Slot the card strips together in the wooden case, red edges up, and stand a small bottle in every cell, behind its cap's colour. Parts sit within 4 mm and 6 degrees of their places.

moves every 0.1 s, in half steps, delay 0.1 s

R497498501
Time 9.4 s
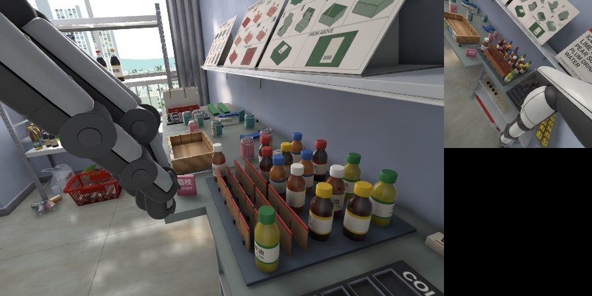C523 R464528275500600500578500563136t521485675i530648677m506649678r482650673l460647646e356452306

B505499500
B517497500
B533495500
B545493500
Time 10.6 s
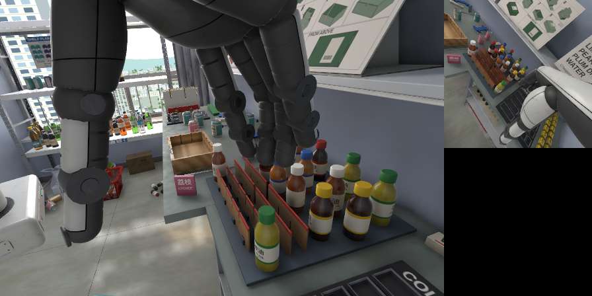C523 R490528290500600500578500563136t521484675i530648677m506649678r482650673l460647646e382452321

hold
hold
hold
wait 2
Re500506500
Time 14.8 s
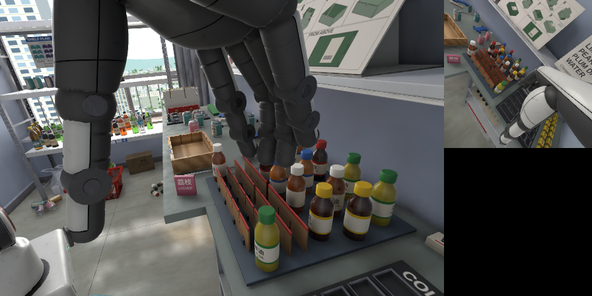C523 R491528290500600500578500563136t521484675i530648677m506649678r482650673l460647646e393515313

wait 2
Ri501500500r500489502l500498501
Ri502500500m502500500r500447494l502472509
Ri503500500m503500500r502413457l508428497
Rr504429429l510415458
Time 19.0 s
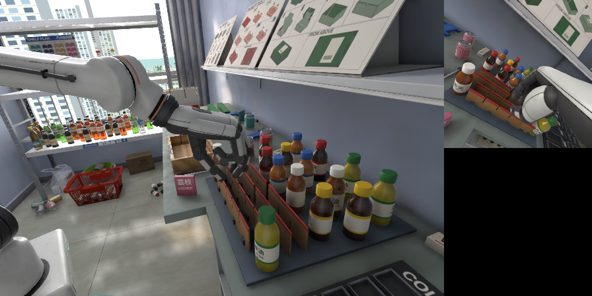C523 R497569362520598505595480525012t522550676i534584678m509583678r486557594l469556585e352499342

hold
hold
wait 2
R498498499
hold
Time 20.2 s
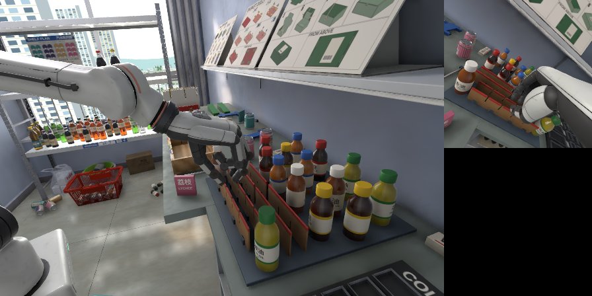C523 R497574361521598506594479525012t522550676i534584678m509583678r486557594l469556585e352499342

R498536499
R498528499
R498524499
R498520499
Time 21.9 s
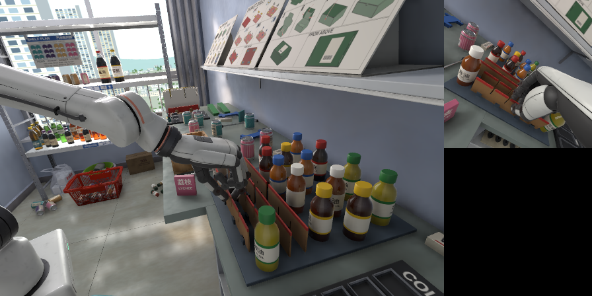C523 R497583361521598506594478525001t521554677i534577678m509576679r486557594l469556585e354499342

Rt501514495i499496497m499492496r500500497l501500497
Rt502523492i498492496m499489495r500500496l501501496
Rt503524491i497491496m499488494r500500496
Rr500500496l501501496
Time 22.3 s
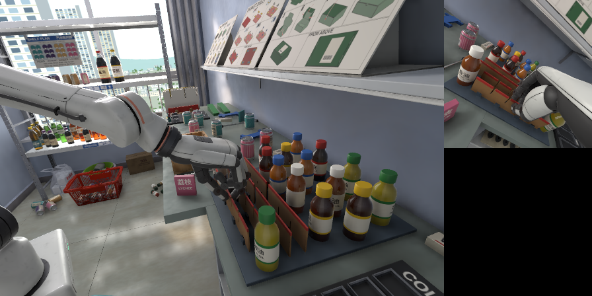C523 R497583361521598506594478525000t521556676i534575677m509575678r486557590l470556581e354499342

R498496499i498491497r500500496
R498488499t503522492r500501496l501501497
R500478500r500501496l500501497
R500470500
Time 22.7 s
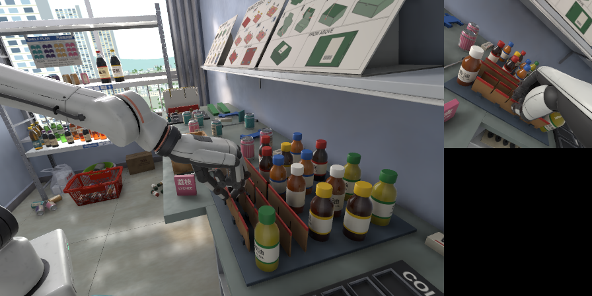C523 R497582361521598506594478525000t521557676i533575677m509575678r486558586l470558577e354499342

R496464500r499501496l500501497
R484458496
R473454493i498490496r499501497l500501497
R463446500
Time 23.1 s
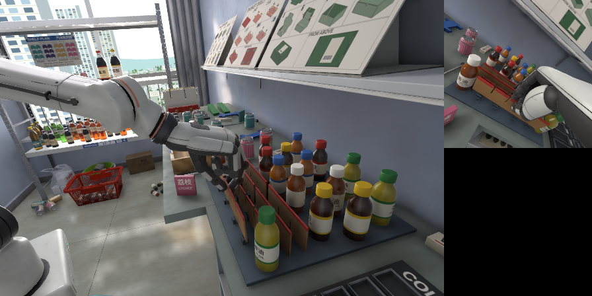C523 R495574361521598506594478525000t522557676i533576677m509575678r486558581l469559574e348499342

R458442513r500502499
R460440533
R464438555
R470448577
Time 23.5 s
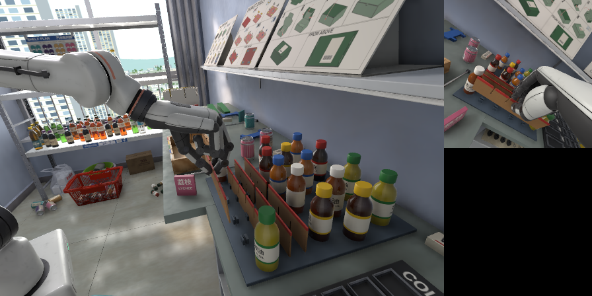C523 R486561365522597506594477525000t522557676i534575677m509575678r486560580l469559572e339499341

R473460591498500504500
R476474600497498503500
R476484605497498503500r500501499
R476494605498498504500
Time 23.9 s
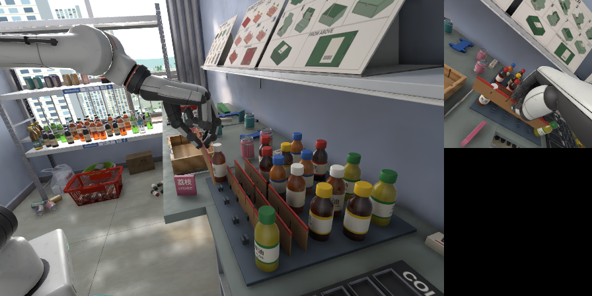C523 R481554385521598504594479526000t522557676i534575677m509575678r486560580l469559572e339499338

R476500605498498504500
R478502606498498504500
R478502606498498504500
R479504604500498504500
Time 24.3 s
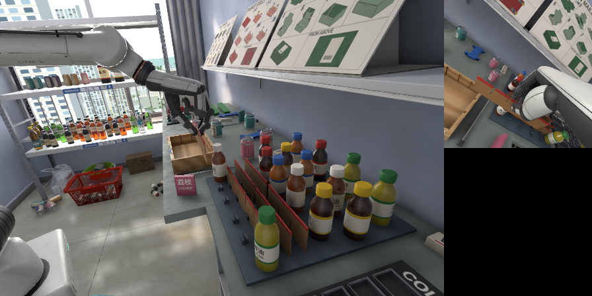C523 R475554408518598501595482527000t522557676i534575677m509575678r486561579l469559572e347499340

R478504606500498504500
R480506606498498504500
R481506605
R482506605499498502500
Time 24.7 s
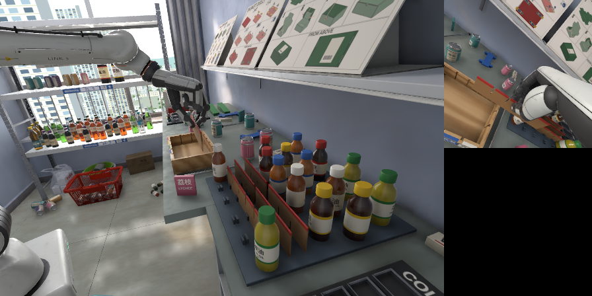C523 R471555431516599499595485527000t522557676i534575677m509575678r486561579l469559572e356499348

R483506603499498502500
R485508600
R486510592501498503500
R491514568
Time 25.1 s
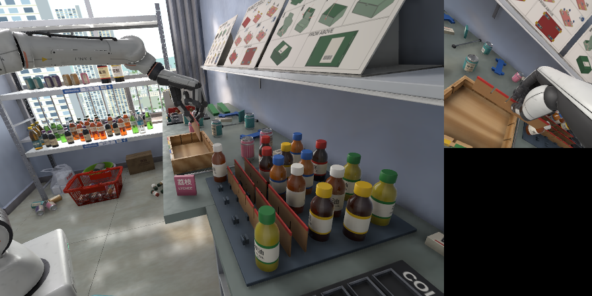C523 R467557454514599498595487528000t522557676i534575677m509575678r486561579l469559572e365502361

R495518543
R497522518
R498526504
R500518496
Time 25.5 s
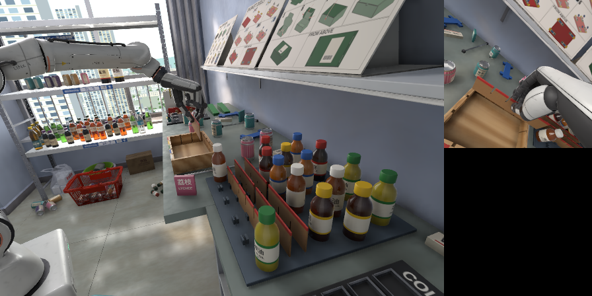C523 R466562463513599498595488529000t522557676i534575677m509575678r486561579l469559572e367503365

hold
hold
hold
hold
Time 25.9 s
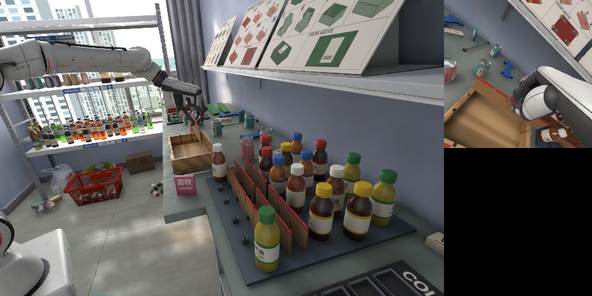C523 R466563462514599499595487529000t522557676i534575677m509575678r486561579l469559572e366503365

hold
hold
R500498496
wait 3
R499500497
R497504497
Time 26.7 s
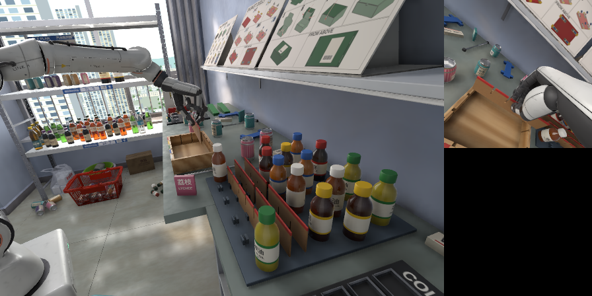C523 R466564462514599499595487529000t522557676i534575677m509575678r486561579l469559572e366503365

R495506496501498498500
R493506495
R494508493503498499500
R494510493503496499500
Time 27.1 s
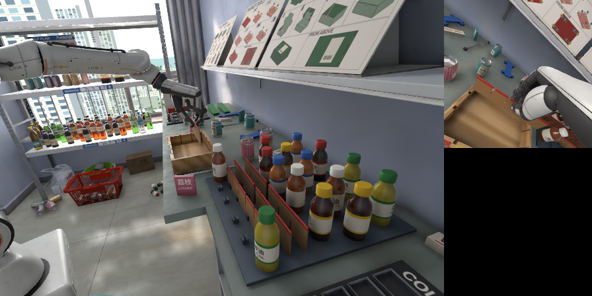C523 R465566462514599500594486530000t522557676i534575677m509575678r486561579l469559572e365502363

R496508494
R495508496
R495508496500498500500
R497506497
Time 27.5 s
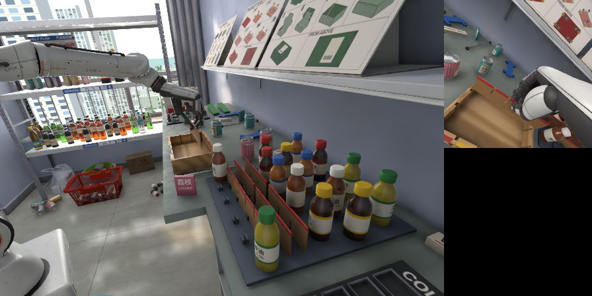C523 R464568461515599500594486532000t522557676i534575677m509575678r486561579l469559572e364502362

R501504498
R501508498
R499510497
R499510497
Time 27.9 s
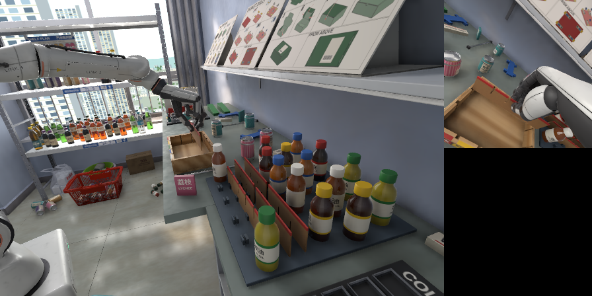C523 R464570461515599500594486532000t522557676i534575677m509575678r486561579l469559572e364502362

R498508499
R497510501t501522492i497490496m499489495
R500508500
R501508498
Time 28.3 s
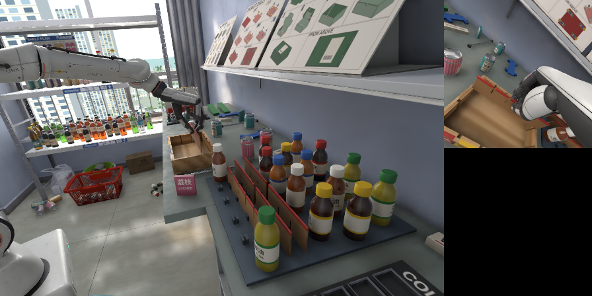C523 R464572462515599500594486532000t521557676i533576677m509575678r486561579l469559572e365502362

R499506497
R497508497501502498500
R498508495503502499500
R500510496504500502500
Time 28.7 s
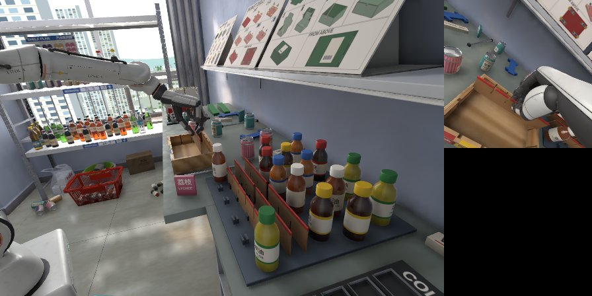C523 R464575461515599501594485531000t521557676i533576677m509575678r486561579l469559572e364502362

R502508494504500502500
R500508494504500502500
R500508496504500502500
R500510496504500502500
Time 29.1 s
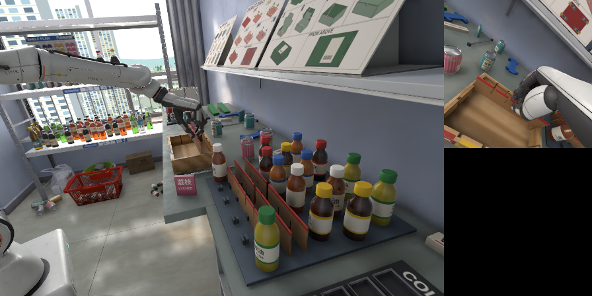C523 R464577461514599504594486531000t521557676i533576677m509575678r486561579l469559572e364502361

R500510496504500500500
R500508496
R500508496
R501508498
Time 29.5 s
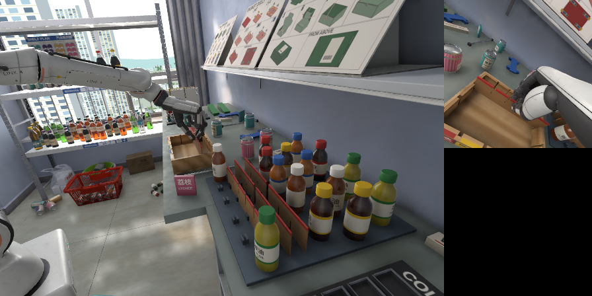C523 R464579461514599505594485531000t521557676i533576677m509575678r486561579l469559572e364502361

R499510497
R499510497
R499510497
R499510497
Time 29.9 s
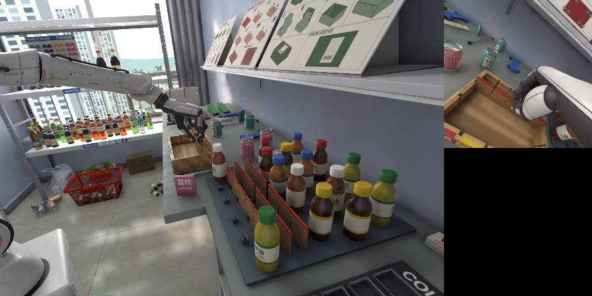C523 R464582461514599505594485531000t521557676i533576677m509575678r486561579l469559572e364502361

R499510497
R501508498
R501506498
R499502497
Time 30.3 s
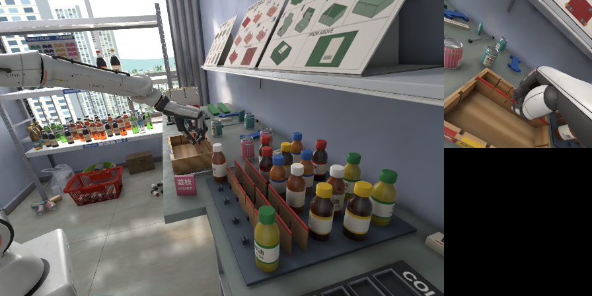C523 R465584461514599505594485531000t521557676i533576677m509575678r486561579l469559572e365502362

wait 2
Rt501519493i498492497m499490496
R499500497t500508497i499497498m499496498
Rt500499500i500501500m500501500
R501498498t500499500i500501500
R501490498t500499500i500501500m500502500
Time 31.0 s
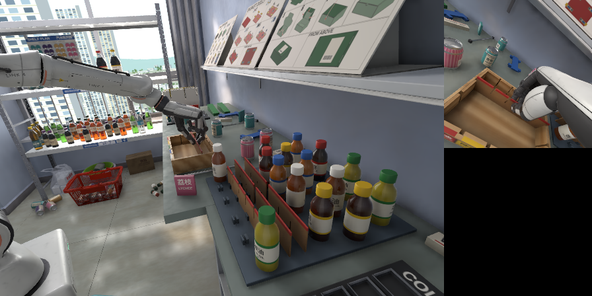C523 R464584461514599505594485531000t521555676i533577677m509576678r486561579l469559572e365502362

R499480497t500498500i500502500m500502500
R499470497t500496500i500505500m500505500r500500501l500500501
R499468497t500495500i500505500m500506499r500496504l500499502
R500466494t500497501m500505500r500497508l501497507
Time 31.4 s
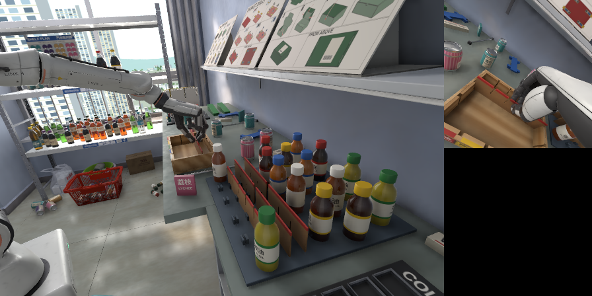C523 R464579461514599505594485531007t521552676i533581677m509580678r486560580l469559573e364502361

R504462484t500499500r500499506l501498504
R512462460r500499504l501498507
R520466435i501501501r500500503l501499506
R526466416r500500503l501499506
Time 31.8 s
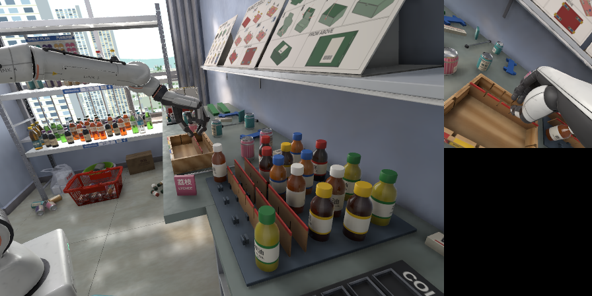C523 R466572455514599505594485531012t521550676i533583677m509584678r486557588l470556580e362500356

R531462405r500500503
R534462397501502498500r500500503
R536464398r500500503
R534466397499502497500
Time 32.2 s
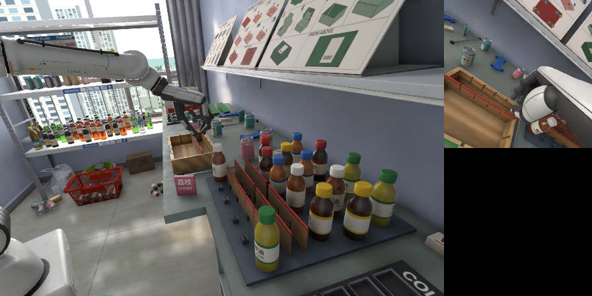C523 R474565434515599506594484530013t521550676i534584678m509584678r486557592l470555585e356499347

R536468398
R537472396499504497500
R537478396499504497500
R538486397499504497500
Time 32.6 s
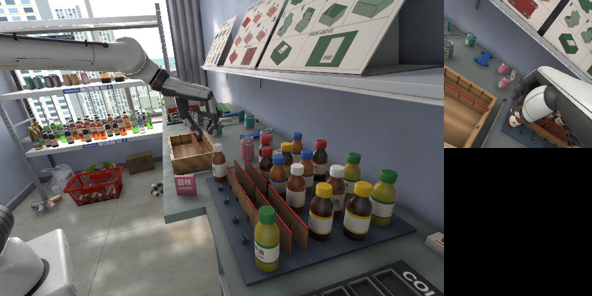C523 R482558412517598506594482529013t521550676i534584678m509584678r486557593l470555585e351499343

R541496396499504497500
R544510399
R545522402497502497500
R545534406
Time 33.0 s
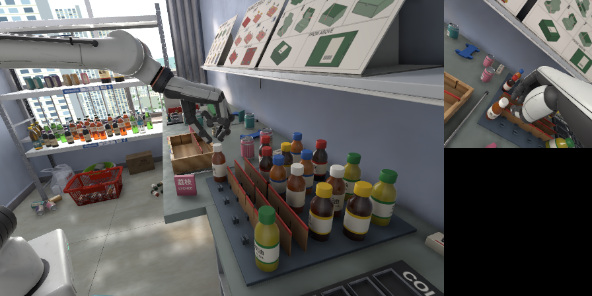C523 R491559390518598506594481527013t521550676i534584678m509584678r486557593l470555585e351499342

R545540408500502496500
R544546410
R540546419
R529540441498502499500
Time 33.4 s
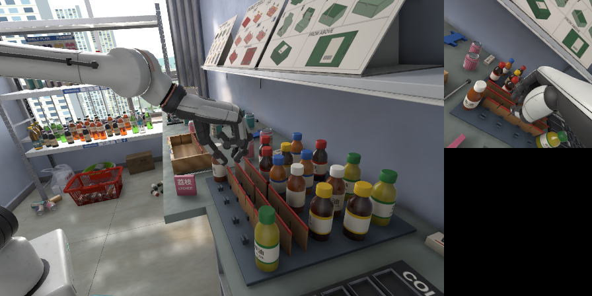C523 R501568371520598506594480527013t521550676i534584678m509584678r486557593l470555585e358499343

R518530462
R506514481
R500504494
hold
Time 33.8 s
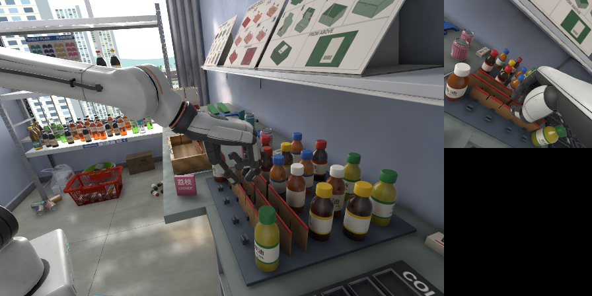C523 R505573363520598506594480526013t521550676i534584678m509584678r486557593l470555585e361499342

hold
hold
hold
R497500503
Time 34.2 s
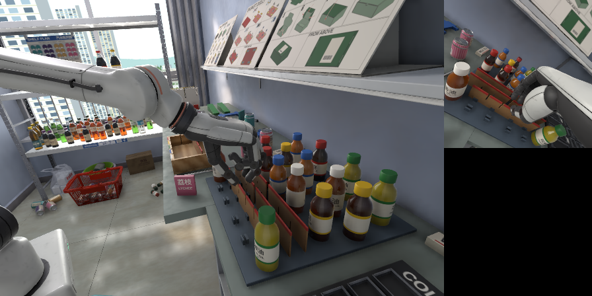C523 R505573363520598505594479526013t521550676i534584678m509584678r486557593l470555585e361499342

hold
hold
hold
R500514500501500498500
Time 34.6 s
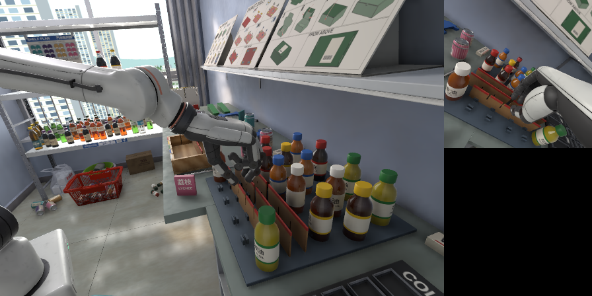C523 R505573364520598505594479526013t521550676i534584678m509584678r486557593l470555585e360499342

R500530500502500496500
R500536500
R500528500
R500526500
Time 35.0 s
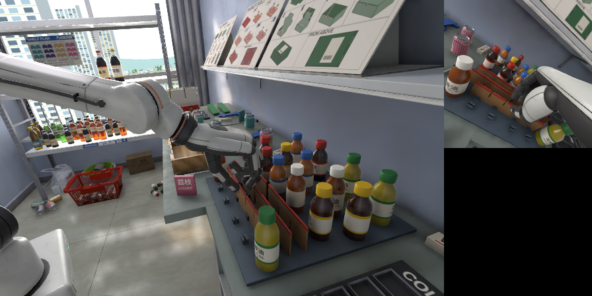C523 R505580364521598506594478526013t521550676i534584678m509584678r486557593l470555585e362499342

R498524499
R498514499
hold
hold
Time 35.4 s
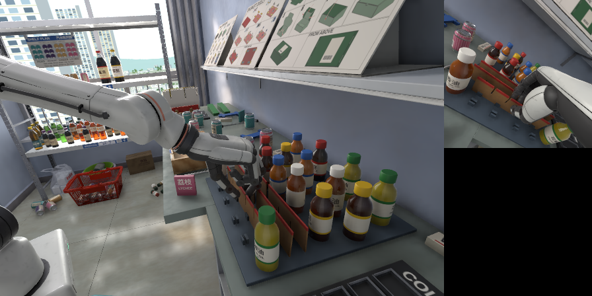C523 R505584364521598506594478526013t521550676i534584678m509584678r486557593l470555585e362499342

Rt500501501i500496500m500497500
Rt500503501i500494500m500494500
Rt500504500i500494499
Rt500506500i500493500m500494500
Rt500506500m500494500
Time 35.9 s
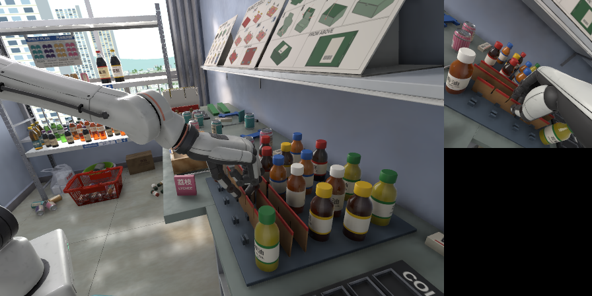C523 R505583364521598506594478526002t521554677i534577678m509577678r486557593l470555585e362499342

Rt500501500i499498500m500499500
Rt501509496i498496497m499496497r500500499l500500498
Rt502519493i497492496m499492495r500500496l500500496
Rt503525490i497489495m499489494l501500496
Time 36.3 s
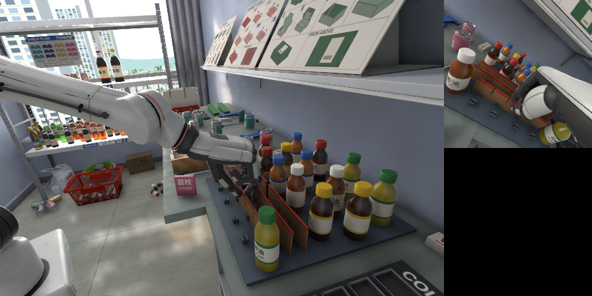C523 R505583364521598506594478526000t521556676i533575678m509575678r486557592l470555583e362499342

Rr499500496l501501496
R498496499i498488496r499500496l501501496
R498488499r500500496
R500478500i497488495r500501496l500501497
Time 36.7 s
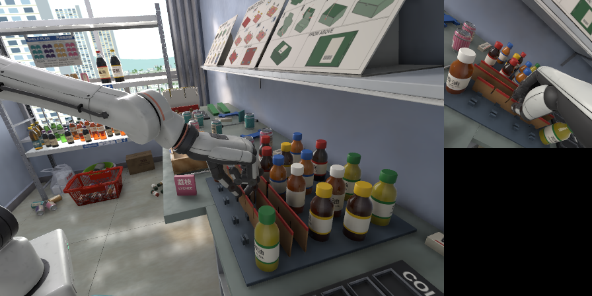C523 R505583364521598506594478526000t521557676i534575678m510575677r486557586l470556578e362499342

R500468500m498489495r500501496l500501497
R499458502
R502444505r500501497l500501497
R508434512
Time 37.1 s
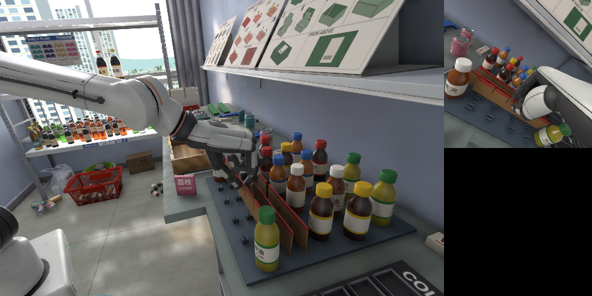C523 R506574364522597506594478526000t521557676i533575678m508575678r486558582l469558574e360499342

R512430522r499502498l500501498
R513432536
R504438554
R489442569t503523491r500502499l500501500
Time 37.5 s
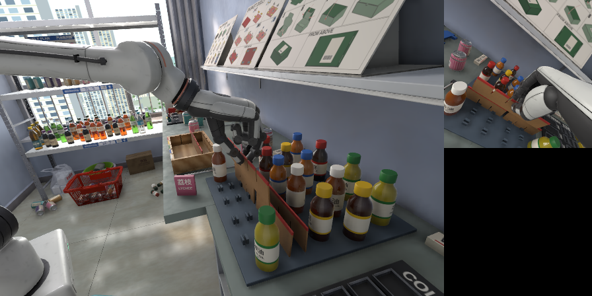C523 R508559372521598506594478526000t521557676i533575678m508575678r485560580l469559572e362499343

R475446583
R465452589500498500500
R455460594499498502500
R447468591498498504500
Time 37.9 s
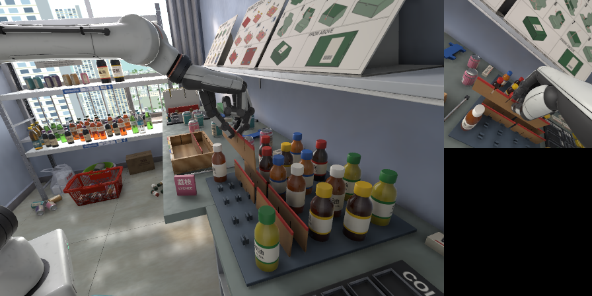C523 R501549391521598505594479527000t521557676i533575678m508575678r486561580l468560572e359499345

R442478588497498503500
R437488589497498503500
R433496589498498504500
R434502587498498504500
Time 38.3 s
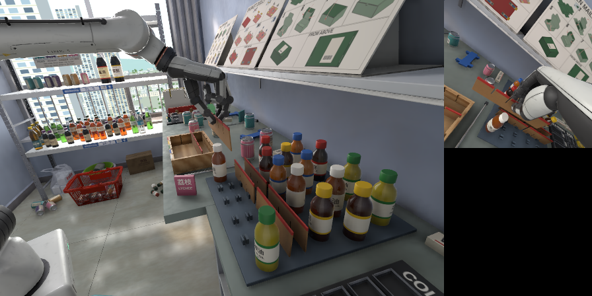C523 R487546410519598503594481528000t521557676i533575678m508575678r486561580l468560572e355499345

R434508587498498506500
R434512585498498506500
R434518585498498504500
R437522584498498504500
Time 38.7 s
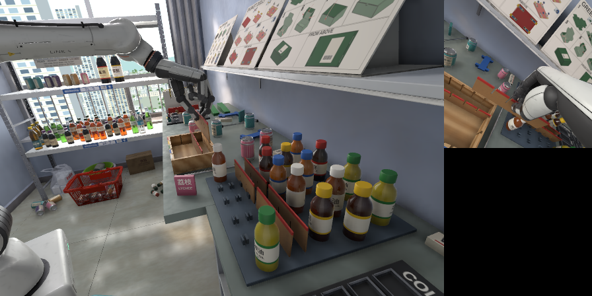C523 R473549429517599501594483529000t521557676i533575678m508575678r486561580l468560572e354499346

R436526586498498506500
R439526585
R439530585498498504500
R443532576
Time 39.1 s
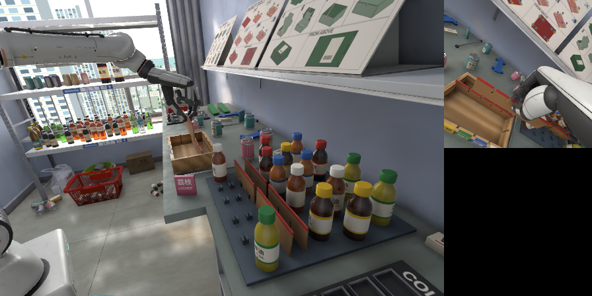C523 R459555448515599499594486530000t521557676i533575678m508575678r486561580l468560572e357499351

R453536561
R468536541
R483538519
R496534505t502523491
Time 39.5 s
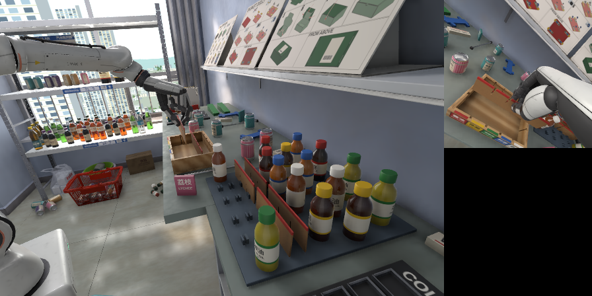C523 R451563458515599498595487530000t521557676i533575678m508575678r486561580l468560572e358500356

R501518498
R500506496
hold
hold
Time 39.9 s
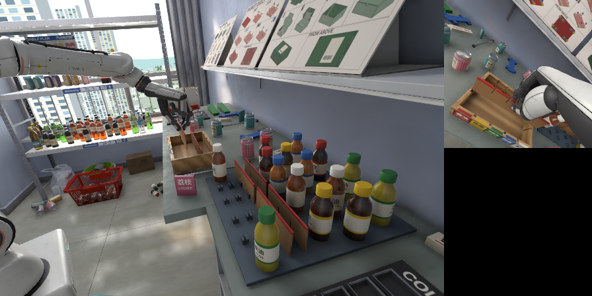C523 R451566458514599499594487530000t520557676i533575678m508575678r486561580l468560572e358500356

hold
hold
R502496496
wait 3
R500502496
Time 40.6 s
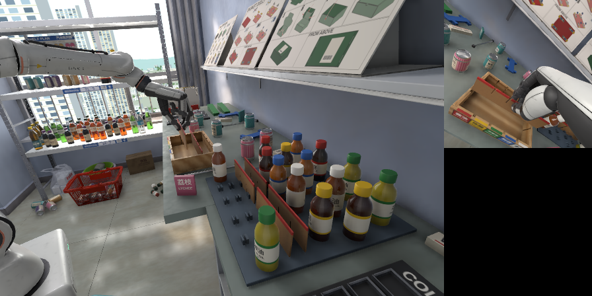C523 R452566458514599499594487530000t520557676i533575678m508575678r486561580l468560572e358500356

R500506496
R499508497501500498500
R499508497
R499508497501500498500
